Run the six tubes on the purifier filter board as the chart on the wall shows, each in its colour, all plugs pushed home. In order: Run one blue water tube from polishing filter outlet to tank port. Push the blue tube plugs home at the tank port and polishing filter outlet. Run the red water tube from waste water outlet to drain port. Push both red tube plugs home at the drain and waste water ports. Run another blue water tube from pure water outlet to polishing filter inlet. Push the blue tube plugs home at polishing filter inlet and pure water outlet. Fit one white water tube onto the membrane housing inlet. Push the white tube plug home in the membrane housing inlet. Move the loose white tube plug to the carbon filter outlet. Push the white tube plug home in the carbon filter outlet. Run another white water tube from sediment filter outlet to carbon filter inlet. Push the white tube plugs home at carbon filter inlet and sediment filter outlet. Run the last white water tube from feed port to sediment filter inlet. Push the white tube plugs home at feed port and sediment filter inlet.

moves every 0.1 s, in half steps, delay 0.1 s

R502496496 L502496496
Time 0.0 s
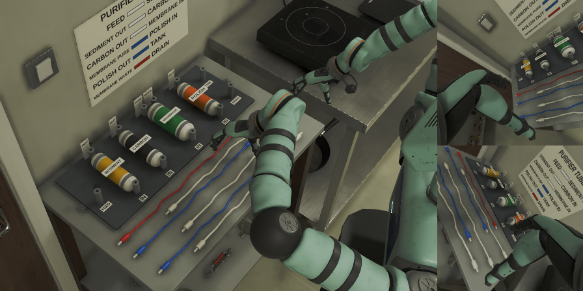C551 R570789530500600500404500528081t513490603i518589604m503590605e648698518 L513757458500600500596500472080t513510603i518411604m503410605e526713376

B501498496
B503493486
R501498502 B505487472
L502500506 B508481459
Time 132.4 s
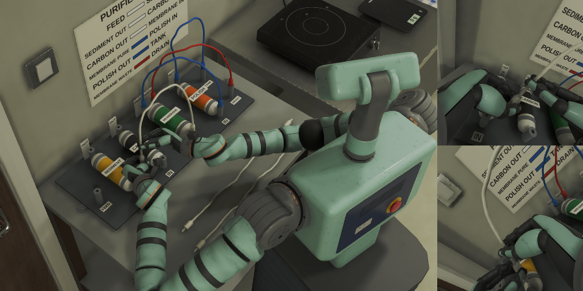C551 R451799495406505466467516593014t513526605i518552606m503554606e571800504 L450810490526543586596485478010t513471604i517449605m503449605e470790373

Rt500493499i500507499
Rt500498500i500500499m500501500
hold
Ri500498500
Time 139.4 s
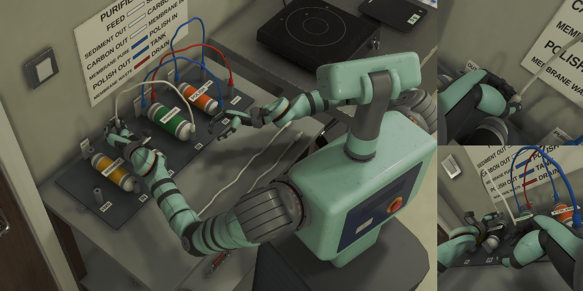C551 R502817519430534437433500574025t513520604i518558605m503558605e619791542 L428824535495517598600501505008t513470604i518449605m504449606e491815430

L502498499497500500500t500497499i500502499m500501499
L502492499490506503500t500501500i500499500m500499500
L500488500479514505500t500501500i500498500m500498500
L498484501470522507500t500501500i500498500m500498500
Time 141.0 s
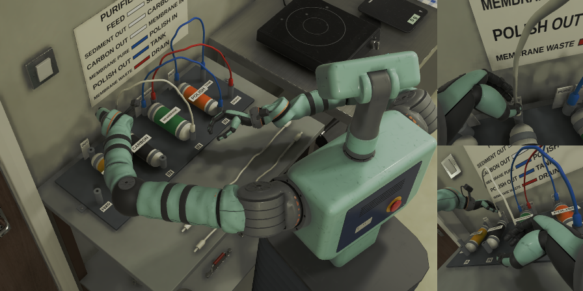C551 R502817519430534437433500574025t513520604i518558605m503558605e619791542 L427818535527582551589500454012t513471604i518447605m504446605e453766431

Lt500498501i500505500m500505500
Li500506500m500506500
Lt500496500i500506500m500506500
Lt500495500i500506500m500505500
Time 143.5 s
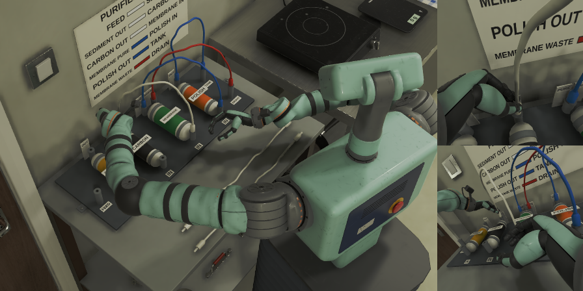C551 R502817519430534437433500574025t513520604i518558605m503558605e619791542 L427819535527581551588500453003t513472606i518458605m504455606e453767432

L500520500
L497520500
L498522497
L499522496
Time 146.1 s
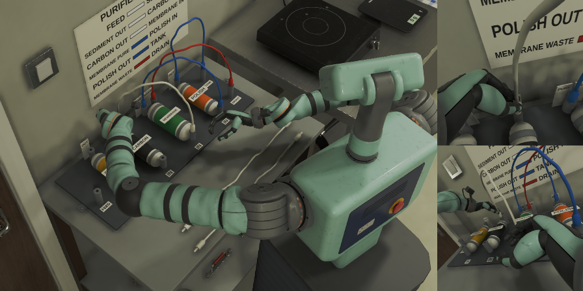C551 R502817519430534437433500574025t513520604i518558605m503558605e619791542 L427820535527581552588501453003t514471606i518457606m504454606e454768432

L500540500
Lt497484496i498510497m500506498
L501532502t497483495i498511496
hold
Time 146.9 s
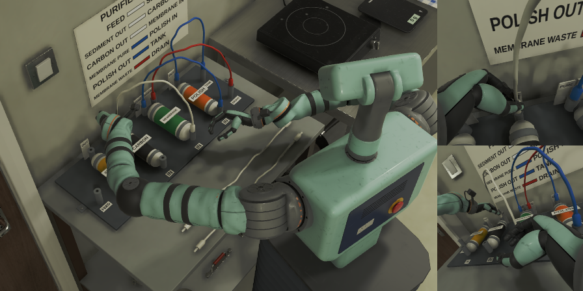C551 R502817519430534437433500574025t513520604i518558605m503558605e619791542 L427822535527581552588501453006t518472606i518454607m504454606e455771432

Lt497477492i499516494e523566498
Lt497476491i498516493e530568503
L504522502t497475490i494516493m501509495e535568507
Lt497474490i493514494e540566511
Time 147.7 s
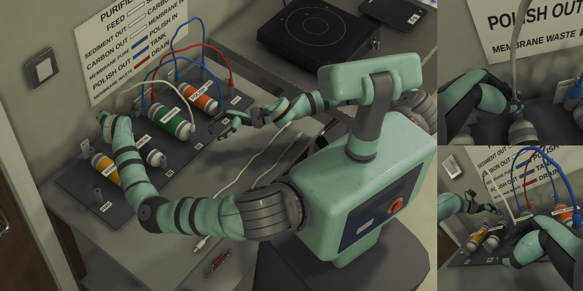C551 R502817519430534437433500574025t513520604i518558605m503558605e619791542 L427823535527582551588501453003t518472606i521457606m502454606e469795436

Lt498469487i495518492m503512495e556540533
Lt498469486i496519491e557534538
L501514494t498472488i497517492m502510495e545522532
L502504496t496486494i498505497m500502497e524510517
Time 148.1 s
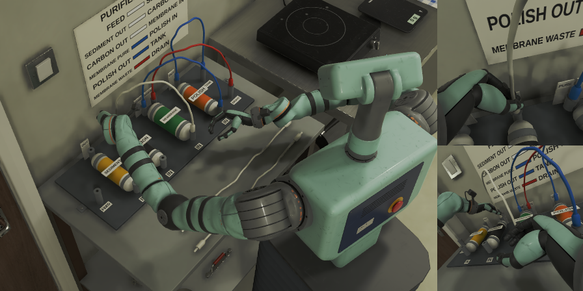C551 R502817519430534437433500574025t513520604i518558605m503558605e619791542 L427823536526582551588501453003t519470606i519457606m504453607e477800442

L501494494t494503498i499492499m499493498
L503484493t494510499i500485500m499490499
R508494501503500498500 L499478488t494511499i500485499m499490499
R523490508509498491500 L495478479t496509500i499490500
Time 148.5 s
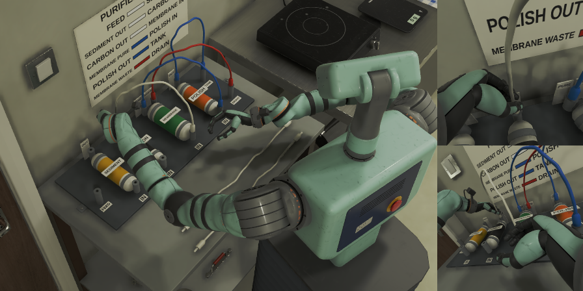C551 R502817520430534437433500574025t513520604i518558605m503558605e620791542 L427821535527582550588500453016t514475604i519447605m503445605e480802443

R545484522518498484500 L497476465498500501500t499503500i499497500m500498500
R567478538528496475500 L506470447495500504500
R578480543534496468500e528362549 L527472431490504507500t501499500
R578488543532496469500e525368534 L554480421484506512500
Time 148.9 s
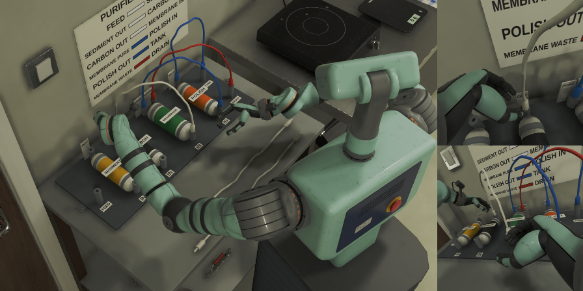C551 R513814526438554443432498573025t513520604i518558605m503558605e626769552 L427816526525584548588501453026t512480604i518441605m503442605e480806436

R571494540529496472500e520392518 L576488421479506512500
R563496536527496473500 L585494424478508514500
R559498534526496474500 L588496427478508514500
R558500532526496474500 L590498430478508514500
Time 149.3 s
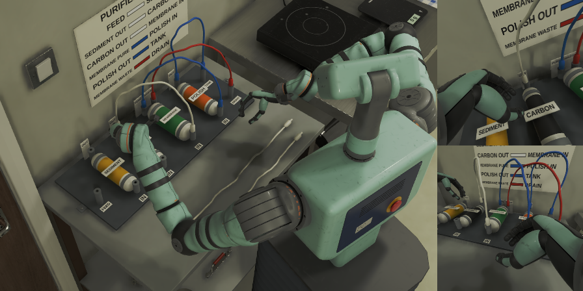C551 R528814535452576456430496571025t513520604i518558605m503558605e632750554 L443814509517592534586503448025t513480604i518442605m503442605e488815426

R558502532526496474500 L590498433476508515500
R558504532526498474500 L592500433476508515500
R558504532526498474500 L596502438477508512500e551526478
R559506531526496474500 L602506446477508512500e538518475
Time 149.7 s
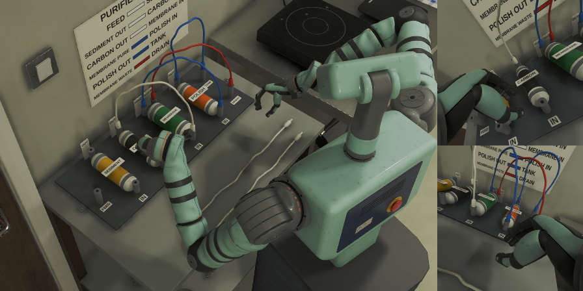C551 R542816543469591472428496569025t513520604i518558605m503558605e635738553 L463814493507598518582504443025t513480604i518442605m503442605e499822419

R559510531526496474500 L604512457478506514500e554520486
R561512533528496475500 L607518470478506514500e576520499
R562516534528496475500 L612520484478506511500e578516505
R562518534527498473500 L614522494481506511500
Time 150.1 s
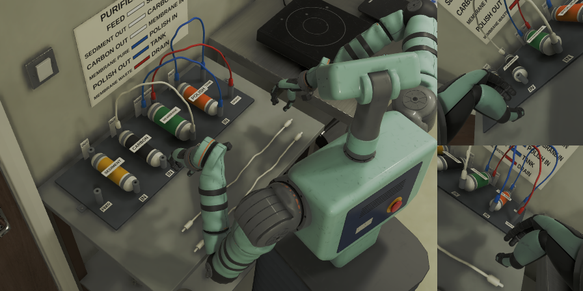C551 R556819551487599491425496566025t513520604i518558605m503558605e639732551 L485818485497600502579504439025t513480604i518442605m503442605e512826416

R554518530524498475500e503490498 L600522499483506510500
R540512521519498482500e502492499 L577518501486506508500
R524506512512498489500e497494500 L548512502492504503500
R510500503505500494500e500498500 L520504500
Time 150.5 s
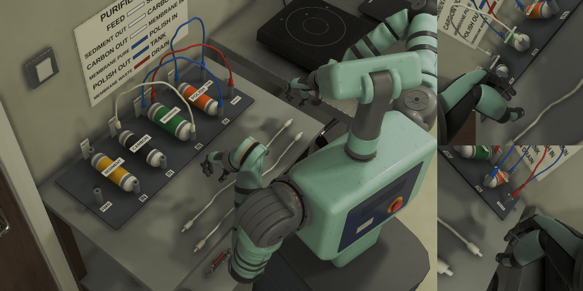C551 R567823558503600506423498564025t513520604i518558605m503558605e639731550 L504822484489599491577503436025t513480604i518442605m503442605e522826417

R500498497e498502501 L505500496499500498500
Re498502501
L499496498
hold
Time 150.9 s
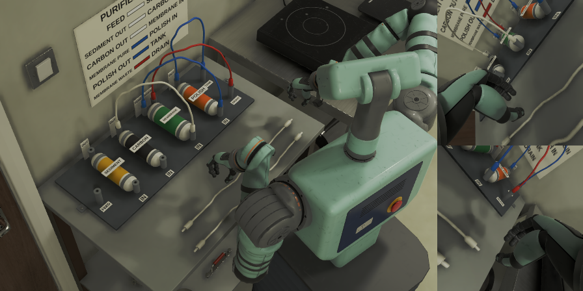C551 R568823558504600508423498564025t513520604i518558605m503558605e639731550 L506822484489599490577502436025t513480604i518442605m503442605e523827417

hold
R498496497 L498500497
hold
hold
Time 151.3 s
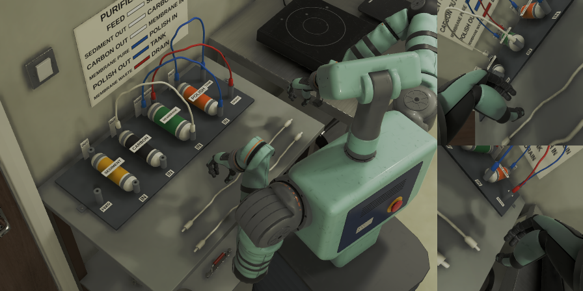C551 R568823558504600508423498564025t513520604i518558605m503558605e639731550 L506823484490599490577502436025t513480604i518442605m503442605e523827417

hold
B499504500
B496514500
R497496492 B493528501
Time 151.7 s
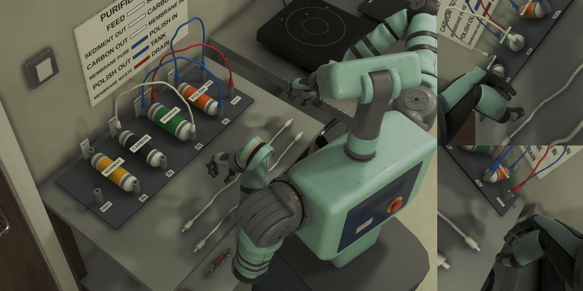C551 R567823557504600507423498564025t513520604i518558605m503558605e637731548 L505823483489599490577502436025t513480604i518442605m503442605e521827415

B490541501
B487551501
B485555501
B486554501
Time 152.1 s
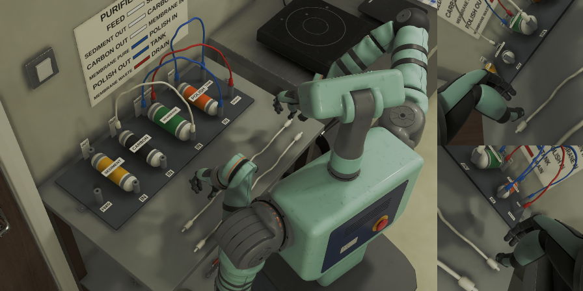C551 R551822539505600508423499564025t513520604i518558605m503558605e622731532 L489823465490599490577502436025t513480604i518442605m503442605e507827397

B488547501
B490537500
B494525500
hold
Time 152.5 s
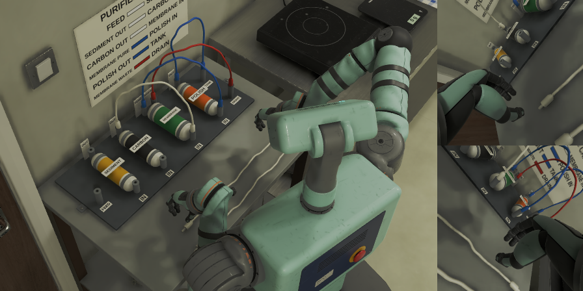C551 R539822525505600508423498564025t513520604i518558605m503558605e611731519 L477823451490599491577502436025t513480604i518442605m503442605e496827385

R506500505
hold
hold
hold
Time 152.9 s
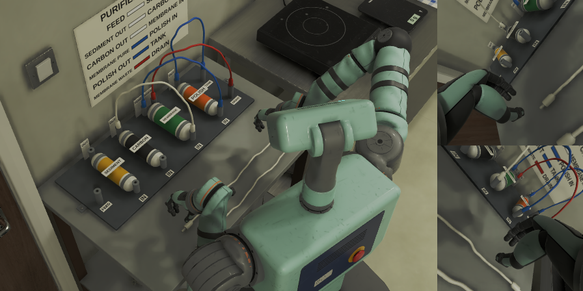C551 R540823527504600507423499564025t513520604i518558605m503558605e611731519 L479823453489599490577502436025t513480604i518442605m503442605e495827385

hold
hold
hold
hold
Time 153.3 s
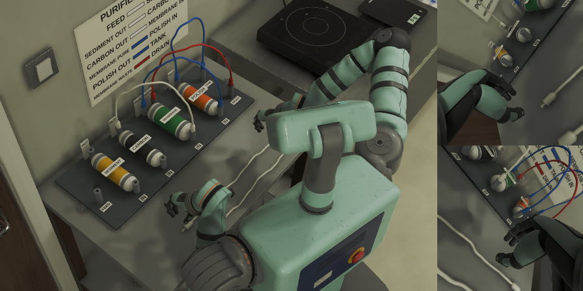C551 R539823526505600508423498564025t513520604i518558605m503558605e611731519 L478823452490599490577502436025t513480604i518442605m503442605e495827385

R521504522 L503504500
R540510545 L503510500
R555516566 L503516500
R566520578 L503520500
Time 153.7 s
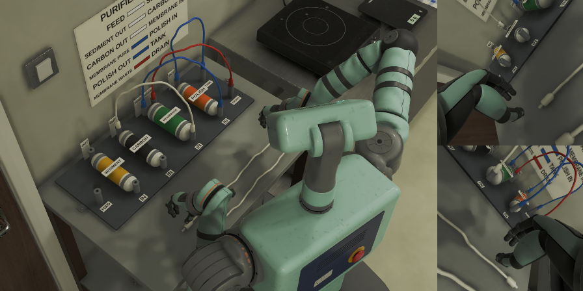C551 R547825535504600508423499564025t513520604i518558605m503558605e618732517 L478825453489599490577502436025t513480604i518442605m503442605e494827383

R571522585e533506488 L502522503
R570522583e521504492 L502522503
R556516568e512506496 L501518502
R540510548e504506499 L500512500
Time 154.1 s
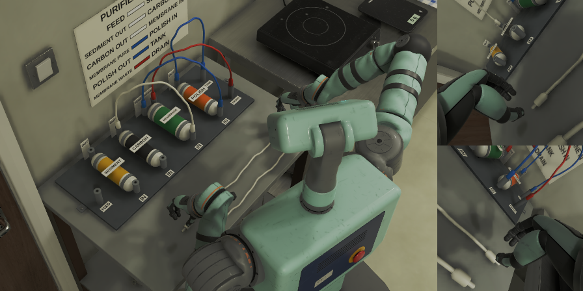C551 R562831553504600507423499564025t513520604i518558605m503558605e623733515 L479830454489599490577502436025t513480604i518442605m503442605e490827381

R519502523
R505498504 L499500496
hold
hold
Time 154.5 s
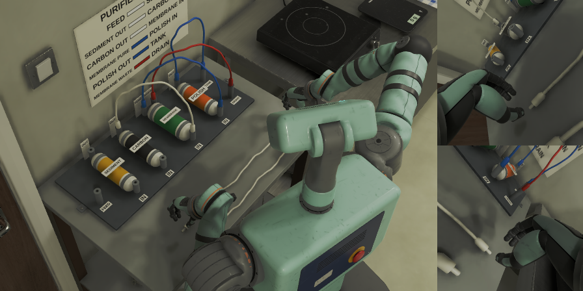C551 R565832557504600508423498564025t513520604i518558605m503558605e624733515 L479831454490599490577502436025t513480604i518442605m503442605e490827381

R488516484t500502500i500498500m500498500 L509520509t500498500i500503500m500503500
R480538472i500499500m500499500 L517540520t500497500m500501500
R482542476501500502500t500507499i500496499m500498500 L516544518t501493499i500505499m500502500e477496502
R488538484t499500500i500499500m501500500 L511538512t500499500i500501500e477496499
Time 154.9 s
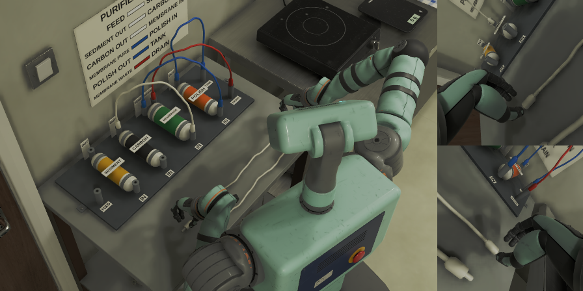C551 R562838553504600508423498564021t513523604i518556605m503557605e623740516 L482839457489599490577502436020t513477604i518445605m503443605e487826381

R493528490t500504499i500497499m500498499 L505530504t500496499i500503499m500502499e482498496
R498518494t500499500i500500501m500499500 L502520499t499502500i500499500m500501500
R499508496t500502500i500499500 L500508497
Rt500506499i500497499m500498500 Lt500502501
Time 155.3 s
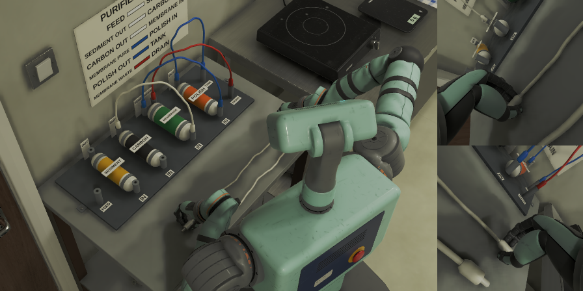C551 R561843552504600508423498564018t513525604i518554605m503555605e622744517 L483843458489599490577502436017t513475604i518446605m503445605e484826380

Rt501511497i500494498m500496499 Lt500502501i500498501
Ri500494498 L499500498t500500501i500501501m500502500
Rt501508498 Lt500497500i500503500m500505500
R499498498i499495499 Lt500496500i500504500
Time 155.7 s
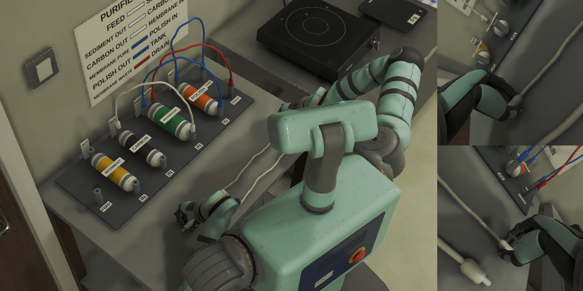C551 R561844552504600508423498564011t513529603i518552604m503553604e622745517 L483843458489599490577502436016t513475605i518446605m503447605e484826380

Rm500498499 Lt500495500i500505500m500505500
Ri500494499m500497499 Lt500499500i500505500m500501500
Rt501508498 Lt500501500i500506500
Li500507499
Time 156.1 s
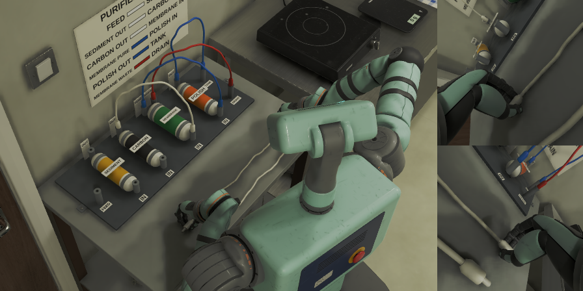C551 R561843552504600508423498564011t513528603i518551605m503553604e622745517 L482843458489599491577502436013t512474605i518448606m503449606e484826380

Li500508499
Lt500497500i500506499
Lt501492498i500506498m500502499
Lt501487496i499509496m500504498
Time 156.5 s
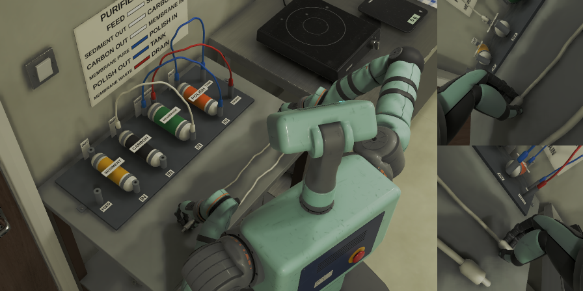C551 R561843552504600508423498564011t513529603i518551605m503553604e622745517 L482843458489599491577503436012t512475605i518450607m503449605e484826380

Lt502486495i499511495
Li499511496m500504499
hold
hold
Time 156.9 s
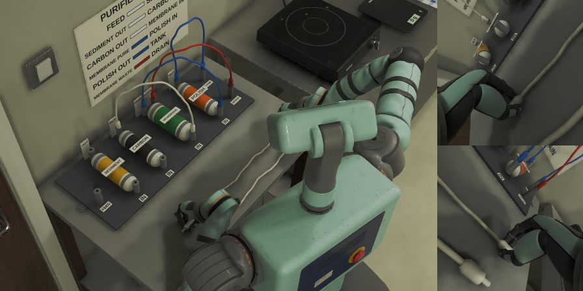C551 R561843552504600508423498564011t513529603i518551605m503553604e622745517 L482843458489599491577502436010t513473604i518450606m503450605e484826380

R496478495496502505500 L502482499505498496500
R494456492491504511500 L501458502515494494500
R491436487483508524500 L487438507530490491500
R488426484474510536500 L473428510541484485500t501489497i500510497e479496491
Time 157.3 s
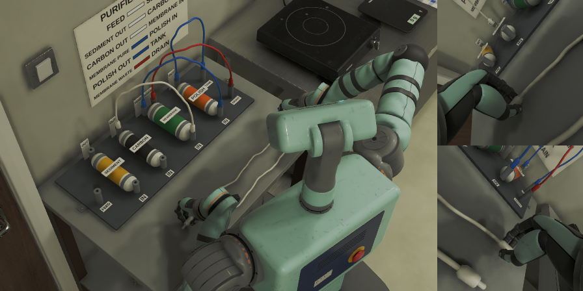C551 R559836550494600501426495567011t512529604i518552605m503553604e627740515 L482836460494600503580506440010t513473604i517451606m503450605e485826380

R486432483470512541500t502509498i499493498m500497500 L460434509546482484500t501490498i500509497
R483442483470512541500 L452444512548482485500t501488497
R479450481470512541500 L446452517550482484500t501486496i499510496
R475456479470512541500t501511497m500496499 L442456519550482484500e452486471
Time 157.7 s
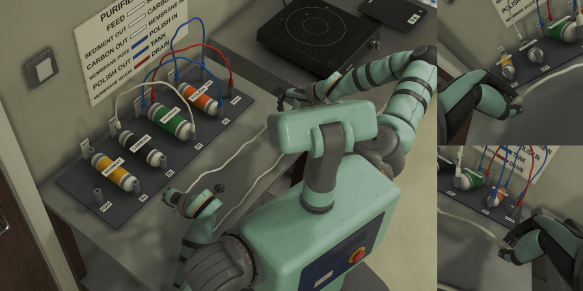C551 R554823546463591481435489575011t513528604i518551605m503552605e635739510 L472823464504593538588514456010t512474605i518452606m503450605e477824375

R472460475470512541500 L439460524548482485500t502486496e453484472
R467462472470512541500 L435464527548482485500i499509497e462484475
R461466466472514543500 L433466531550480484500e472486481
R450470462472514543500 L431470535550480484500
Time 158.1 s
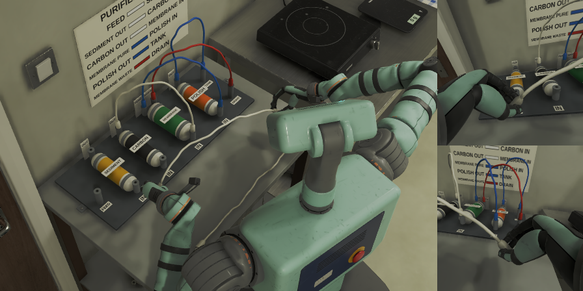C551 R546814540435569468446488584011t513529604i517551605m503552605e641748506 L458814472507572569595515474010t512474605i518451606m503450605e469821370

R437474457472512543500 L429474541548482485500
R422478450470512541500 L426478551548482485500e495500521
R407482446472512540500 L426484558547482486500e500502537
R399484445475512538500 L428488561542482487500e506504550
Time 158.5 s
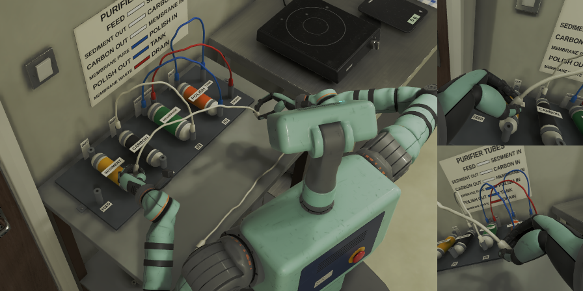C551 R529809529416538463457493590011t513529604i517551605m503552605e642775501 L442809484503542591599510492010t512473605i518451606m503450605e467821374

R394486446479510532500e429674443 L432492559536484489500
R390490446483510527500e403648441 L435494557530488491500
R385492450487508519500e386622444 L440496553523492494500
R382494452492504513500e376592451 L443498548515494494500
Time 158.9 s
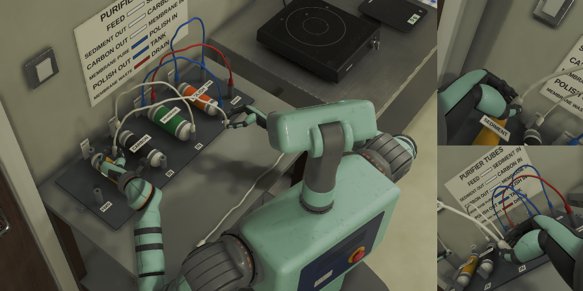C551 R505807519407515465465498593011t513529604i517551605m503552605e622808488 L427806498497520598600503502010t512473605i518451606m503450605e467820386

R380496456496502508500e372568456 L448500545509494496500
R380498461498502504500 L450500543506496498500
R380504463500500503500 L452506542503498498500
R383508464500500503500 L451512538502498499500t503487496m501504498
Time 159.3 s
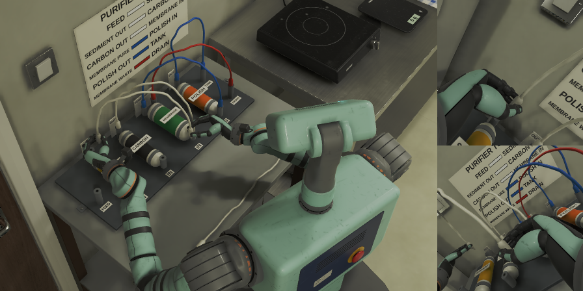C551 R479807511406509466466500594011t513529604i517551605m503552605e595819480 L415807508496514599600500504010t512473605i518451606m503450605e463816397

R407514471 L459518529
R436516480 L471520518
R466508487 L489512508
Lt502488497i499508497
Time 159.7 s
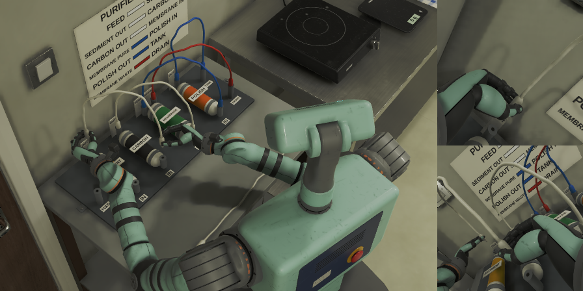C551 R463811507406509466466500594011t513529604i517551605m503552605e581820475 L408811513495514599600500505010t513474605i518451606m504451605e462813403

Lt501490497i499507497m500502499
Rt500511497i500492498m501496499
hold
Lm500503499
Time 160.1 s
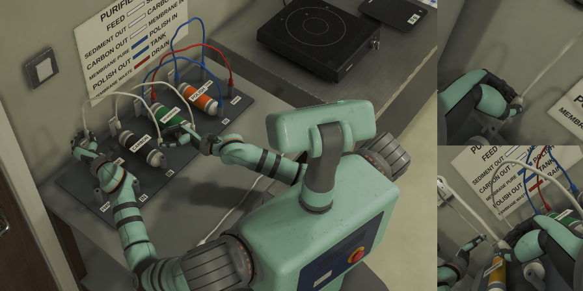C551 R463811507406509466466500594011t512528604i518551605m504552605e580820475 L409811513495514599600500505010t513474605i517451606m504450605e462813403

L503496500
R503498500
hold
R503496500
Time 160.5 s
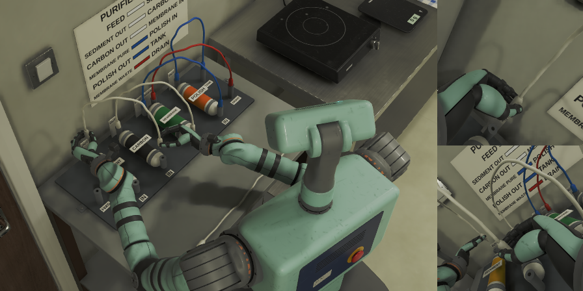C551 R463811507406509466466500594011t512528605i518551605m504552606e581819475 L409811513495514599600500505010t513474605i517451606m504450605e462813403

L502496499
hold
hold
R505518496 L502516496494498499500
R508540494 L504536495489498498500e499500498
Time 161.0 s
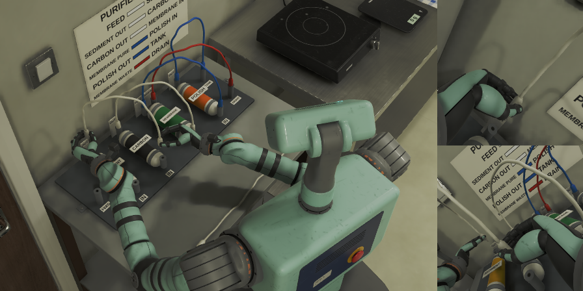C551 R464813507406509466466500594011t512528605i518551605m504552606e581820475 L409813513495516599600500506010t513474605i517451606m504450605e462813403

R506544495 L505540496492500499500
R505538496498500501500 L503536498494500499500
R502526496 L502524499
R502512499 L502512499
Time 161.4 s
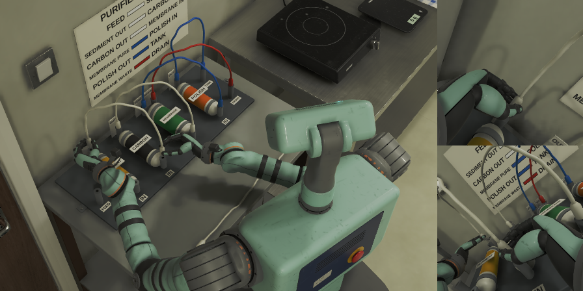C551 R464821506406508466466500594011t512528605i518551605m504552606e582820474 L409821512494521598600499506010t513474605i517451606m504450605e463814403

R502504499 L503504498
R502502499 L503500498
R502502499 L502500499
Rt502512495 L500500500
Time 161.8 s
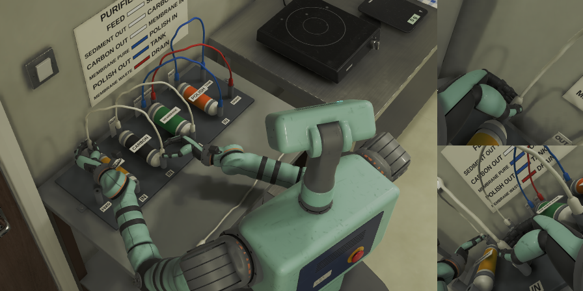C551 R464823506406508466466500594011t512528605i518551605m504552606e582820474 L409822512494521598600499506010t513474605i517451606m504450605e464814404

R502500499 L500500497
R503500498 L502500496
R503500498 L503500498
R502502499 L502500499
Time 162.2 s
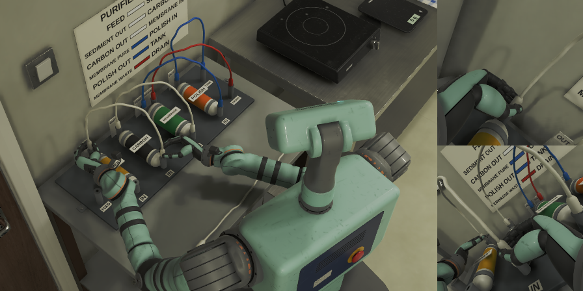C551 R464823506406508466466500594010t513529604i518551605m504552606e582820474 L409823512494521598600499506010t513473605i517451606m504450605e464814404

Lt501489497m500504498
Lt501488496i500508497
Rt501511497 Lt501486496i500509497
Lm500504498
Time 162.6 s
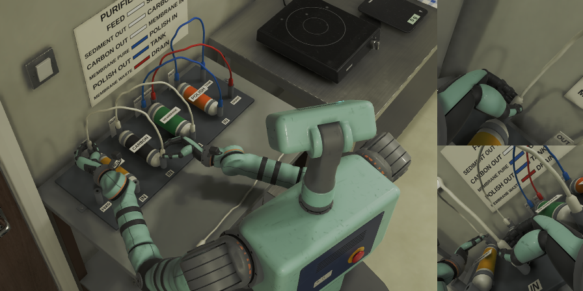C551 R464823506406508466466500594010t513529604i518551605m504552606e582820475 L409823512494520598600499506010t513473605i518451606m504450605e464814404

Lt501487496
hold
Rt501512496i499492497 Lt501486495i499511496m500505498
R499500498t502520492i499487495m500493497 L501500502t502478491i498516494m500508497
R497502500t503524489i499484493m500491496 L500502503t503474488i498519492m500509496
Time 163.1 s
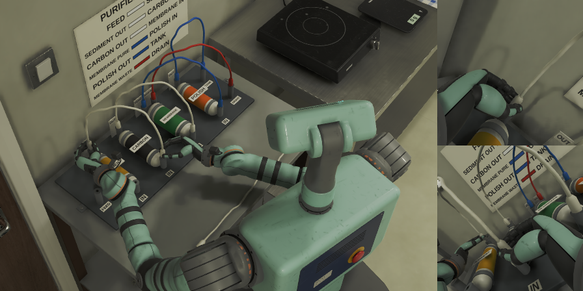C551 R464823506406508466466500594010t513529604i518551605m504552606e582820475 L409823512494520598600499506010t513473604i519451606m503450605e465814404

R502504499t503525489i499483493m500490496 L502504499t503473488
R506504498t502525489 L504504495i499520491
R503504498 L503506498t502475489m501510496
R497506500 L501506502
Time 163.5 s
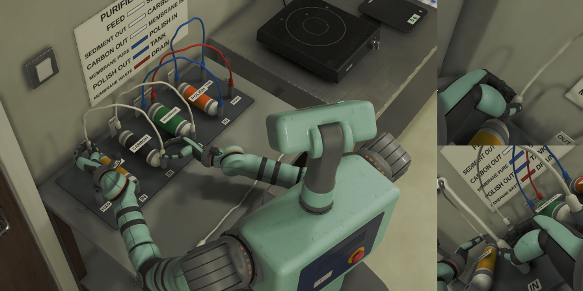C551 R465824506406508466466500594009t514529604i520550605m504552606e582820475 L409823512494520598600499506008t514472604i518450606m503451605e465814404

R497508500 L501506502
R500506500 L501508502
hold
R500504500
